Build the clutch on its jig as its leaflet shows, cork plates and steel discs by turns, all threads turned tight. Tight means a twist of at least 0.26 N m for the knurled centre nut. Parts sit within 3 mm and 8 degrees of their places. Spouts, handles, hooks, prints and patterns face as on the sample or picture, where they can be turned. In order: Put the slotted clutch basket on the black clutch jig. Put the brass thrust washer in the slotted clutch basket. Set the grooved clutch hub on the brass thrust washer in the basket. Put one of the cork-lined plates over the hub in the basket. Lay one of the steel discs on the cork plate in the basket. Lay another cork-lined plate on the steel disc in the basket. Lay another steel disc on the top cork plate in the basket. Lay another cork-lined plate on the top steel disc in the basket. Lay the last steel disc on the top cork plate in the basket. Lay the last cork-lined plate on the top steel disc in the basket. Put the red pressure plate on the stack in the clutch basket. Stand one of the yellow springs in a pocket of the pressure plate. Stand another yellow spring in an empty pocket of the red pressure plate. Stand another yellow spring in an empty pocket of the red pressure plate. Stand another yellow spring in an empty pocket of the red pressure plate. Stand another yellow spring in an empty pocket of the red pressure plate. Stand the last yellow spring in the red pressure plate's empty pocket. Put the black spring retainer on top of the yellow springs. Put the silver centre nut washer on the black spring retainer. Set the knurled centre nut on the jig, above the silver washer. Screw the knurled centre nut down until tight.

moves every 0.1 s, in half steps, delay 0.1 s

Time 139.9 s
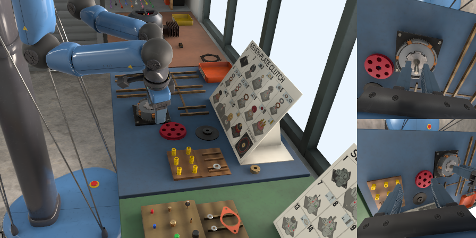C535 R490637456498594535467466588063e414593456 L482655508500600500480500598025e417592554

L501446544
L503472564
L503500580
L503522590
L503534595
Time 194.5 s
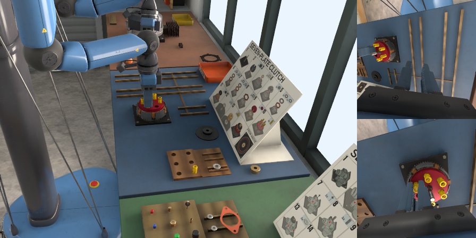C535 R480661500500600500484500599012e417593452 L475638559497594466507534594024e400593560

hold
R500500500
hold
R500500500500500500510
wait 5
R500492504
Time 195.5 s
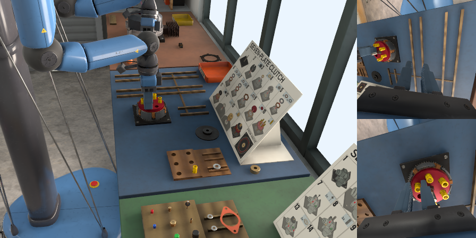C535 R480661499500600500485500599022e416593452 L475638559497594466507534594024e400593560

R500482504
R503462499
R508440491
R517442470
R528458449
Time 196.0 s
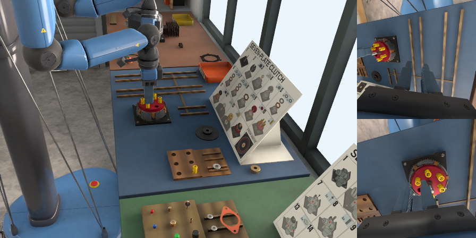C535 R481653499500600500484500599022e416593452 L475638560497594466507534594024e400593560

R538480431
R545504419
R550520413
R549526410
R549526410
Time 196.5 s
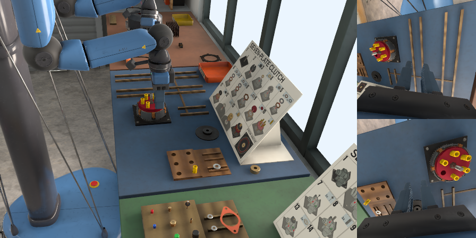C535 R492650480500600501484499599022e416593453 L475638559497594466507534594024e400593560

R551528411
R551528411
R549528410
R551528411
R551528411
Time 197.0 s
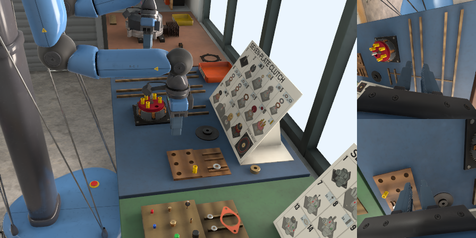C535 R507658453500600501484499599022e429592454 L475638559497594466507534594024e400593560

R547526416
R544524423
R535520439
R522512459
R511506479
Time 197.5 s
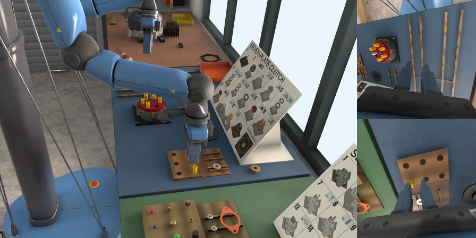C535 R518664434500600501484499599022e442590450 L475638559497594466507534594024e400593560

hold
hold
hold
hold
R502506501
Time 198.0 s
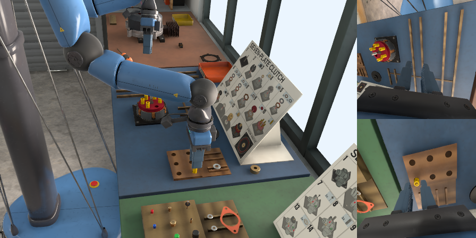C535 R520665431500600500484500599022e443589449 L475638559497594466507534594024e400593560

R502514501
R500520500
R499526502
R499524502
R500516500
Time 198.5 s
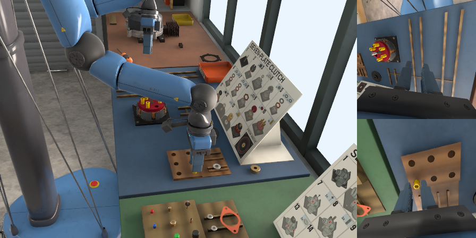C535 R520669431500600500484500599022e445589449 L475638559497594466507534594024e400593560

R498508499
hold
hold
R500498500
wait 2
R500500500500500500478
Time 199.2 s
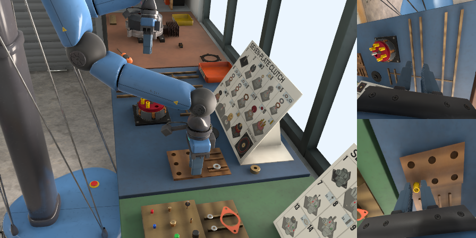C535 R520672431500600500484500599022e445589449 L475638559497594466507534594024e400593560

hold
hold
hold
hold
hold
R499492502
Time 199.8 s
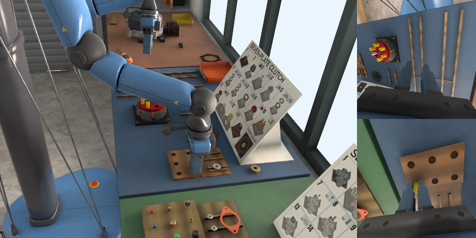C535 R520672431500600500484500599012e445589449 L475638559497594466507534594024e400593560

R498482504
R493470517
R481458540
R472458562
R463470582
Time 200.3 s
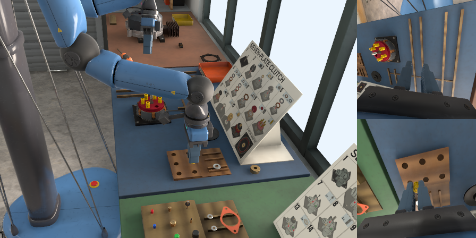C535 R517664437500600500484500599012e441590451 L475638559497594466507534594024e400593560

R458480593
R457488595
R459490596
R459492596
R457492597
